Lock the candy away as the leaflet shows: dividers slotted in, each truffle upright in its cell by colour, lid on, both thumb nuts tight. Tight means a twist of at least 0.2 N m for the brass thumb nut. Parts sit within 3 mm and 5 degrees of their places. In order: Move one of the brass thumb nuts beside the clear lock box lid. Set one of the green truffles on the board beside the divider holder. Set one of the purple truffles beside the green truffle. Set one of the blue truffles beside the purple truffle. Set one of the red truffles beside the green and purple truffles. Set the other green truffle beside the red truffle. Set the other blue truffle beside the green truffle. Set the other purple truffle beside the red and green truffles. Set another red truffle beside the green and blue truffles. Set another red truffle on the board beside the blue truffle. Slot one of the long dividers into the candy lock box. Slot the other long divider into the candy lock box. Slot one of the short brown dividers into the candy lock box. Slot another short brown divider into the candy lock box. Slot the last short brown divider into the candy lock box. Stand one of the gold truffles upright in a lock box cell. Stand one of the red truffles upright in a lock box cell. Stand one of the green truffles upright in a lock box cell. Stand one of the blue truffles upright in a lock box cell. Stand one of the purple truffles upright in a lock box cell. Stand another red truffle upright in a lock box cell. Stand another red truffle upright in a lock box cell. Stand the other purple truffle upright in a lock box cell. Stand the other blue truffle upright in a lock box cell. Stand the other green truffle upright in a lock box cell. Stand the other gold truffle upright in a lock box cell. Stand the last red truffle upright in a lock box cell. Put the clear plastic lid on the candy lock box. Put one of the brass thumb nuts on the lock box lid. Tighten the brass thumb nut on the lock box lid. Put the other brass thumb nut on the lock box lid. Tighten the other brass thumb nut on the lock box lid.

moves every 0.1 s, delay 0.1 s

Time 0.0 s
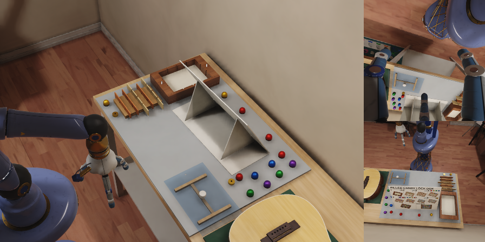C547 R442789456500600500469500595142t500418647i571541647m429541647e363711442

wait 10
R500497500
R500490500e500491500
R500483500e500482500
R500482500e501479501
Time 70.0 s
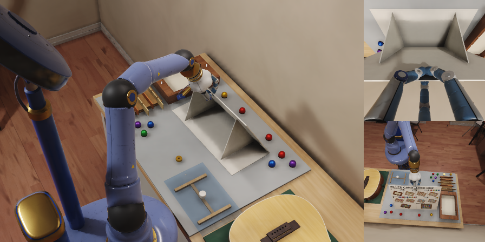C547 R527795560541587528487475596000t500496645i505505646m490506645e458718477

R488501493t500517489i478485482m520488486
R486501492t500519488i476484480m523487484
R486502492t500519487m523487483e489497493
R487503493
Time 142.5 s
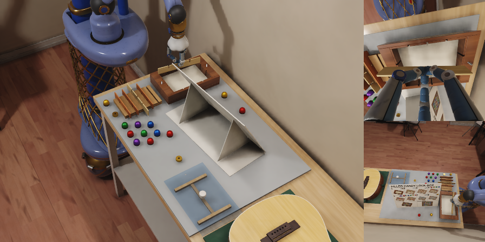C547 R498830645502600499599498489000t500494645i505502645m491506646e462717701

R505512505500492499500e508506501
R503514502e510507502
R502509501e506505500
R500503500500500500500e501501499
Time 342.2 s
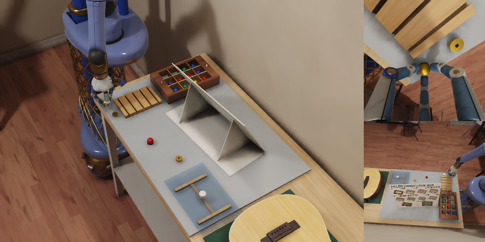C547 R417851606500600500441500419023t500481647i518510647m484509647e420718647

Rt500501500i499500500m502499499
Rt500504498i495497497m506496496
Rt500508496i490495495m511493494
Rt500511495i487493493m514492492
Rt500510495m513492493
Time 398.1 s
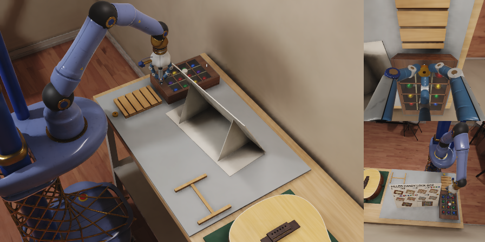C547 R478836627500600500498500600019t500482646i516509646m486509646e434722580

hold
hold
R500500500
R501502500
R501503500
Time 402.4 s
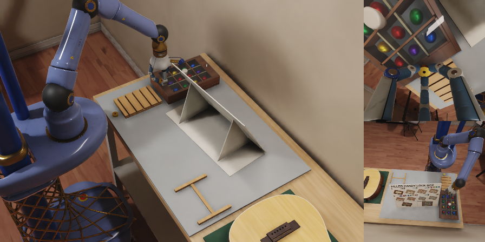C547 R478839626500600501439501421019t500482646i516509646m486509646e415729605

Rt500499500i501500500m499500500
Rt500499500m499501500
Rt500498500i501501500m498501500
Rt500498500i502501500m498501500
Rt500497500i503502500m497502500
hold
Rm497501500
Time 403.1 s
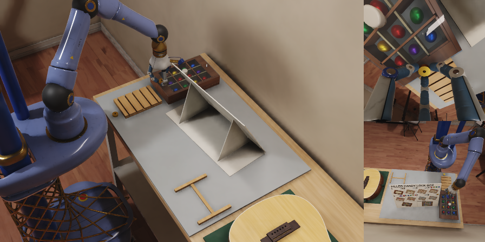C547 R478839627500600501439501421027t500478647i520510647m483511646e415729605

Rm497501500
R500500500500497500500i500501500
R500500500500478500500
R500499500500458500500
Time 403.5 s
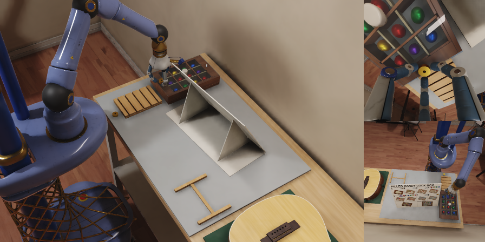C547 R478839627500600500444500417031t500477647i521512647m480512646e415729605

R501499499500450499500
R500499500500449499500
R500499500500449500500
R500499500500449500500
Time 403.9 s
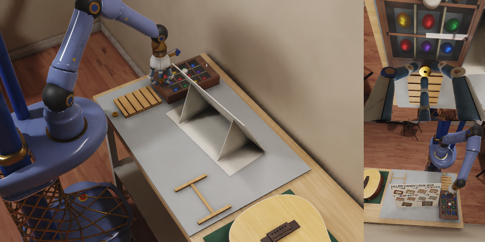C547 R478839627500600500526500404031t500477647i521512647m480512646e420726598

R500500499500449500500
R500500499500449500500
R501499500500449500500
R501499500500449500500
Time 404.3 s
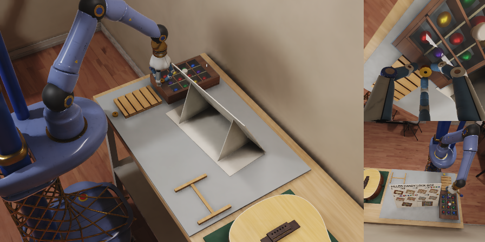C547 R478839627500600500587500451031t500477647i521512647m480512646e424724593

R500500500500449500500
R500500499500449500500
R500499499500449500500
R500499500500449500500
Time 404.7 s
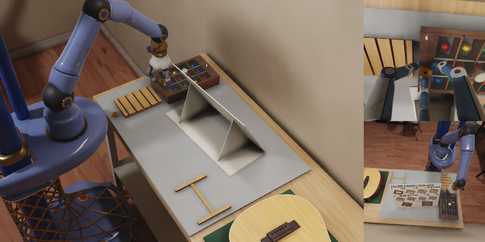C547 R478839626500600500598500518031t500477647i521512647m480512646e427723589

R500500500500449500500
R500500500500449500500
R500500500500449500500
R500500500499449500500
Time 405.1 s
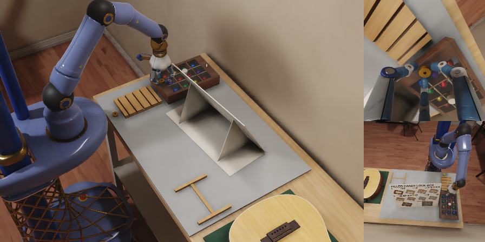C547 R478839627500600501556499583031t500477647i521512647m480512646e432723584

R501500499499449500500
R501499499500449500500
R500499500500448500500
R500500500500449500500
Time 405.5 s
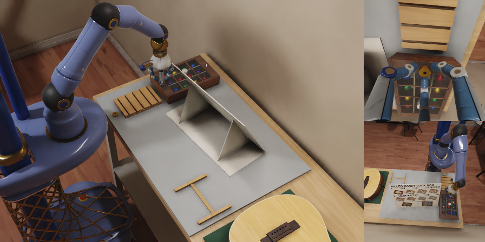C547 R478839626500600500481500598031t500477647i521512647m480512646e436723579

R500500500499449500500
R500500499499449500500
R500500500500449500500
R500500500500449500500
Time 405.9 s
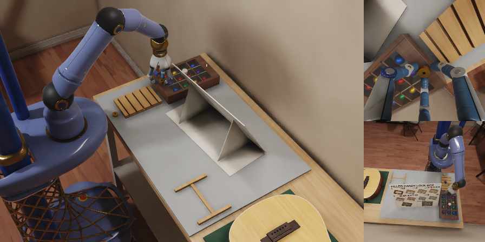C547 R478839627500600500412500547031t500477647i521512647m480512646e442725573

R500500499500449500500
R500500499499449500500
R500499500499449500500
R500500500500452500500
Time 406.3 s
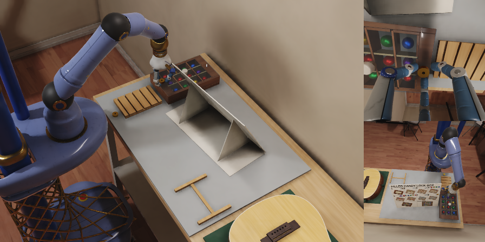C547 R478839627500600500402500480031t500477647i521512647m480512646e445727570

R500500500500471500500
R500500500500490500500
R500500500
hold
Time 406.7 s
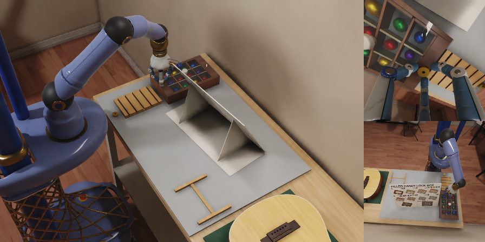C547 R478839627500600500416500446031t500477647i521512647m480512646e448728567

Rt500503500i497498500m502499500
R500500501t500505500i496497500m504498500
R500500502t500505500i496497500
Rt500505500i495497500m504497500
R499500500500504500500t500499500i495498500m504497500
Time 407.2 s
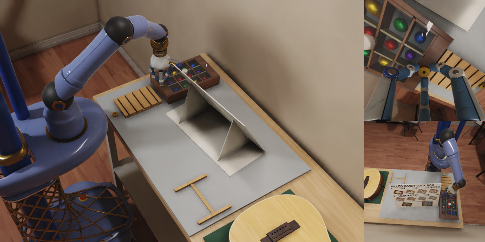C547 R478839627500600500415500447024t500480647i517510647m483510646e448729567

R499500500500522500500i499500500m504497500
R499500501501541500500t500505498i495498498m504498498
R500499501501550500500t500512496i489495494m509495495
R500499500500551500500t500516494i482491490m514491491
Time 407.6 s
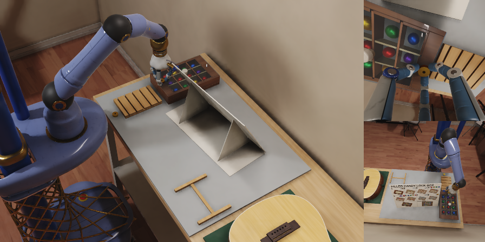C547 R478839627500600500403500477023t500480647i517509648m485509647e446727569

R500499500500551500500i483490490m515490491
R500499500501552500500t500514493
R500499500501552500500m514489491e487495514
R499499500500551500500
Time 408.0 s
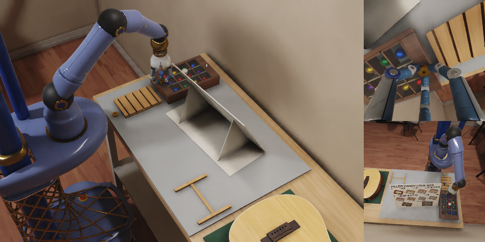C547 R478839627500600501421500562019t500482647i515509646m486510646e440724576

R499499500500550500500
R499499500500551500500
R499498500500551500500
R499498500501552500500
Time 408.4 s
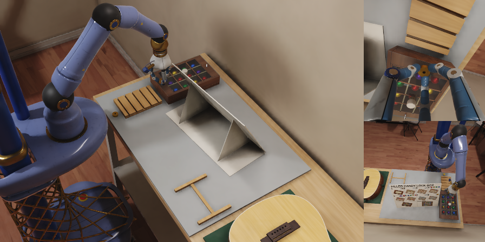C547 R478839627500600500487500599019t500482647i515509646m486510646e435723581

R499499500501552500500
R499499501500551501500
R498498501500551501500
R498498501500551500500
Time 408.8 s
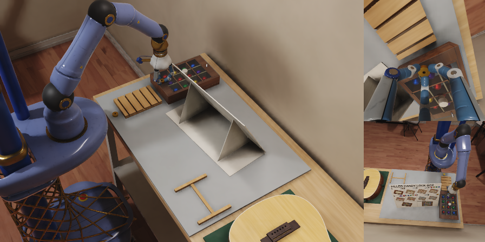C547 R478839627500600500562500578019t500482647i514509646m486510646e431723586

R498499500500551500500
R499499500501551500500
R499498500500551500500
R499498500500551500500i486489491m514489491
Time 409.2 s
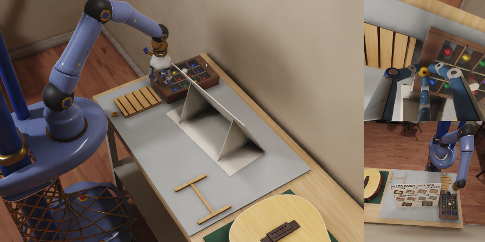C547 R478839627500600500599500511019t500482646i515509646m486510646e427724590

R499499500500551500500
R499499500500551500500
R499499501500551500500
R499499501500552500500
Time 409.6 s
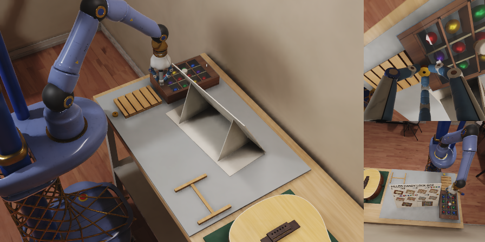C547 R478839627500600500578500437019t500482646i515509646m486510646e423725595

R499499501500552500500
R499499501500551500500
R499499500500551500500
R500499501500551500500i485489491m512488492
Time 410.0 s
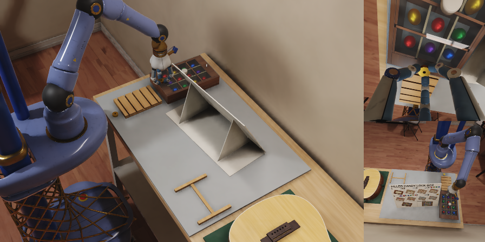C547 R478839627500600500520500402019t500482646i515509647m487510646e419726599

R500499501500551500500
R500499501500548500500
R500499500500530500500
R500499500
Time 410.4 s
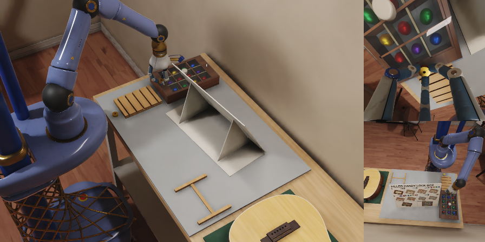C547 R478839627500600501446501416019t500483646i516509647m486510646e415729604

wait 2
Rt500507497i492494496m506494496
Rt500501500i499500500m501500500
Rt500499500i501500500m499500500
Rt500498500i501501500m499501500
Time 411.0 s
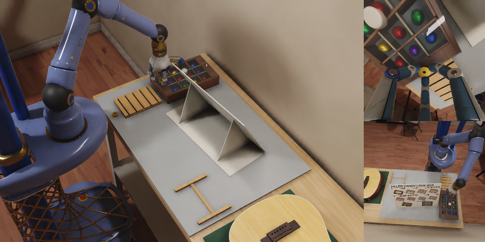C547 R478839627501600501439501421021t500482647i516510647m486511646e414729605

Rt500498499i502500499m498500499
Rt500497499i502501499m498501499
Rt500497500i504502500m496501500
Ri503501500m497501500
Rt500498500i502501500
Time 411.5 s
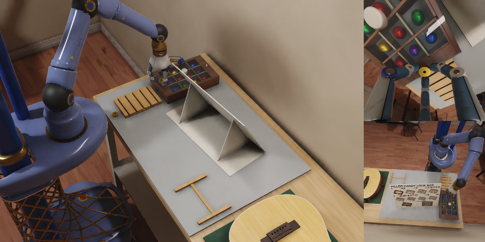C547 R478839627501600501439501421028t500478646i520511647m483512646e414729605

Rm498500501
R500500500500489500500t500499500
R500499500500468500500
R500499499500453500500m499499500
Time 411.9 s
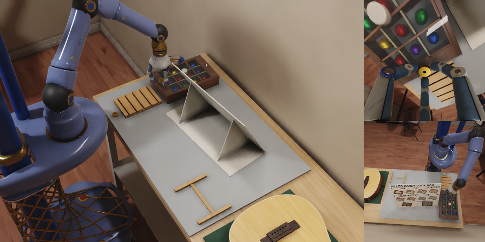C547 R478839627500600501458501409032t500476646i521512646m480513647e416728603

R500500499500448500500
R500500500500448500500
R501499500500449499500
R501499500500449499500
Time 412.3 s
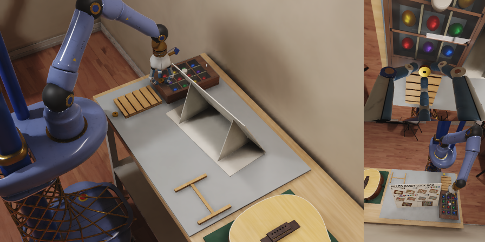C547 R478839627500600500527500404032t500476646i521512646m479512647e419726599

R500500499500449500500
R500500499500449500500
R500499500500449500500
R500499500500449500500
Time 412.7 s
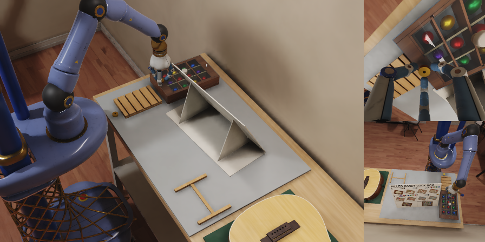C547 R478839627500600500592500460032t500476646i521512646m479512647e425724593

R500500500500449500500
R500500499500449500500
R501499500500449500500
R501499500500449500500
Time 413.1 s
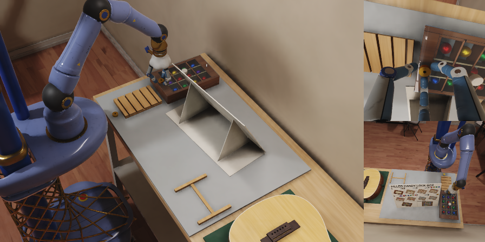C547 R478839627500600501593500537032t500476646i521512646m479512647e429723588

R500500500499449500500
R500500499499448500500
R500500500500449500500
R500500500500449500500
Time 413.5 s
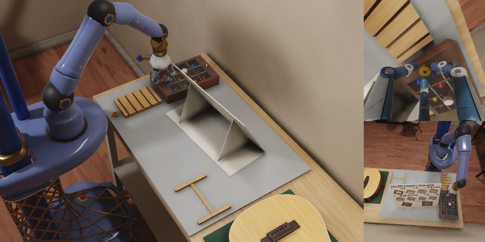C547 R478839627500600500539500592032t500476646i521512646m479512647e433723583

R500500500500448500500
R500500499500449500500
R500500499500449500500
R500500500499449500500
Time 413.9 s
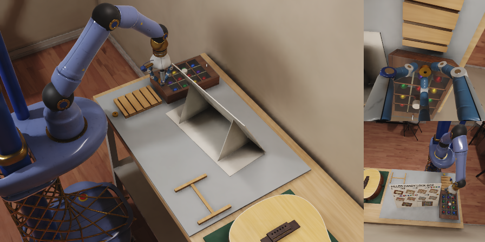C547 R478839627500600501462499592032t500476646i521512646m479512647e438724578

R501500500499449500500
R500500500500449500500
R500500499500449500500
R500500499500449500500
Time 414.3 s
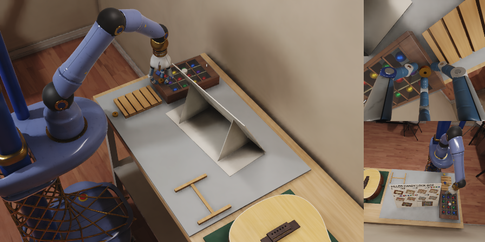C547 R478839627500600500408500538032t500476646i521512646m479512647e442726573

R500500500499449500500
R500500500499449500500
R500500500500449500500
R500500500500461500500
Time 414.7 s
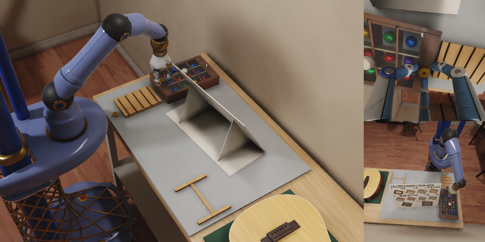C547 R478839627500600500408500461032t500476646i521512646m479512647e447728568

R500500500500481500500
hold
hold
hold
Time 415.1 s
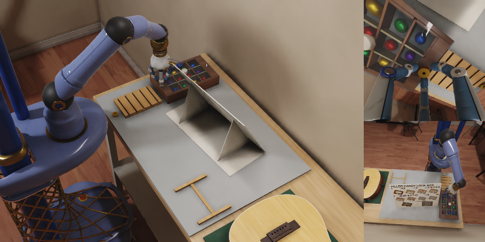C547 R478839627500600500416500446032t500476646i521512646m479512647e448729567

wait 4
R499500501t500505500i496498500m504498500
R498500502
Ri496498500m504498500
R500500501500504500500t500505500i496498500m505498500
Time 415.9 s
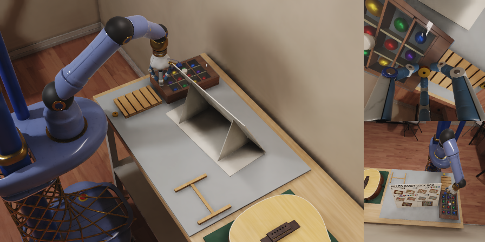C547 R477839628500600500415500447025t500480647i518510647m482510647e448729567

R500500500500522500500t500499500i496498500m504498500
R499500500501541500500t500501500i499500500m501499500
R499499500501550500500t500505497i493497496m506495496
R500499500500551500500t500511495i487494493m512492493
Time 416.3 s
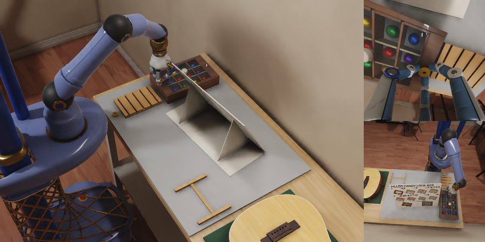C547 R477839628500600501401500487023t500480647i517509647m484510647e445727571

R500500501500551500500t500514493i484491490m516490490
R500499500500552500500t500513494i485491492e487494514
R500499500500552500500
R500499500500551500500i486491493
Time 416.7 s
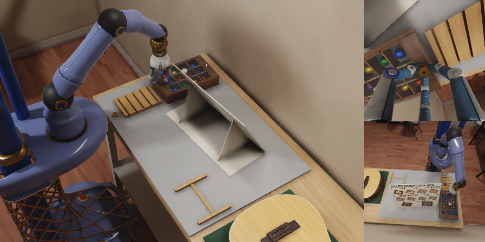C547 R477839628500600500421500561019t500482646i515508645m486510646e440725577

R500499500501551500500m513490492
R499499500501551500500
R499499500500551500500
R499499500500551500500
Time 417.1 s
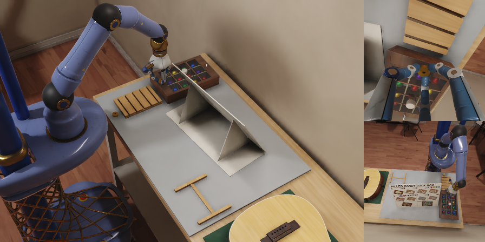C547 R478839628500600501478499598019t500482646i515508646m486510646e436724580

R499499500500551500500
R499499500500552500500
R499499500500552500500
R498499500501551500500
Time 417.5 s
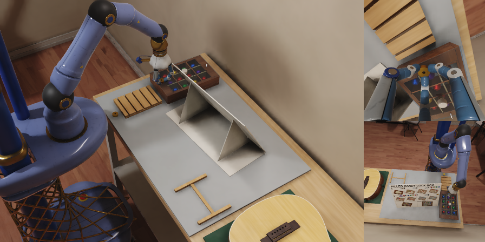C547 R478839628500600500562500578019t500482646i514508646m486510646e431723586

R498499500501551500500
R498499501500551501500i487490492m514489491
R498499501500551501500
R498499501500552500500
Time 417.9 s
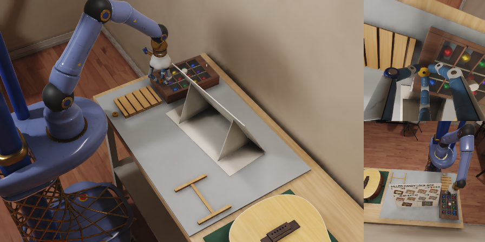C547 R478839628500600500598500521019t500482646i515509646m486510646e428724589

R498499501500551500500
R499499500500551500500
R499499500500551500500
R499499501500551500500
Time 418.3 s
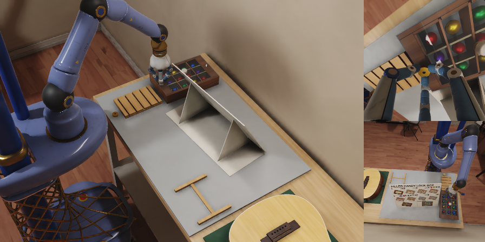C547 R478839628500600500578500437019t500482646i515508646m486510646e423725596

R499499501500551500500
R499499501500551500500
R499499501500551501500i487490492m513488492
R499499501500552501500e488508515
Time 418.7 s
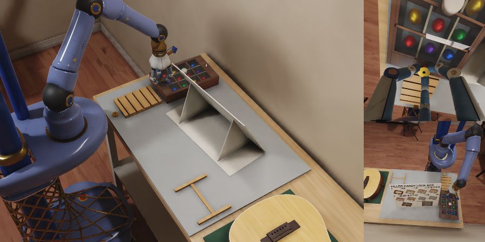C547 R478839628500600500520500402019t500482646i515508646m486510646e419726599

R500499501500551500500
R500499501500547500500
R500499500500529500500
R500499500499510500500
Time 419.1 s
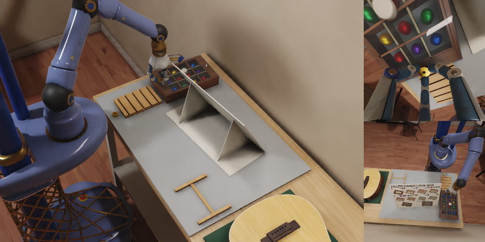C547 R477839628500600501446501416019t500482646i515508646m486510646e414729605

hold
R500499500500500500500
Rt500510496i490492494m510491494
Rt500503498i497497498m503497498
Rt500499500i501500500m499500500
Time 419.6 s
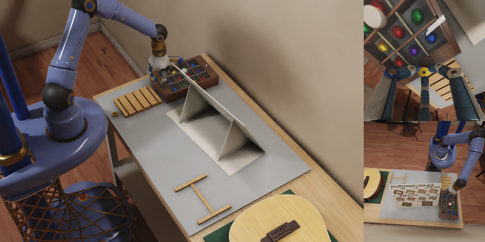C547 R477839628500600500439500421022t500480646i516509646m485511646e414730606

Rt500499500i501501500m499501500
Rt500498500i501501500m498501500
Rt500498500i502501500
Rt500497500i503501500m497501500
Rt500498500
Ri502501500m497501500
Rt500499500
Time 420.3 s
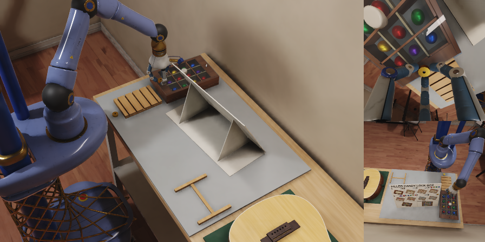C547 R477839628500600500439500421029t500477646i519511647m482512647e414730606

R500500500500496500500i501501500m498500500
R500500500500478500500
R500500499500459500500
R501499499500450500500
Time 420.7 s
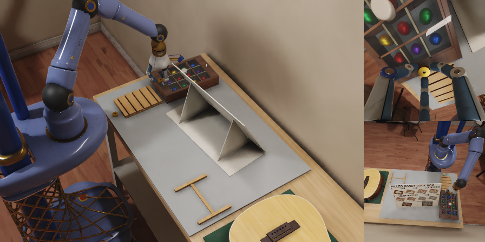C547 R477839628500600500459500409031t500476646i520511647m480512647e415729605

R501499500500449499500
R500499500500449500500
R500500500500448500500
R501500500501449500500
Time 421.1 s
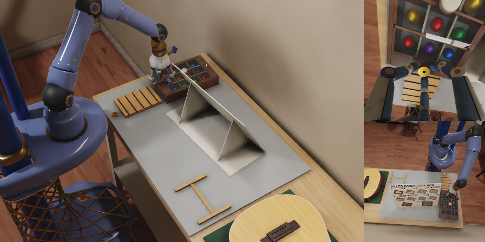C547 R477839628500600500536500407031t500476646i520512647m480512647e419726600

R500500499500449500500
R500499499500449500500
R500499500500449500500
R500500500500449500500
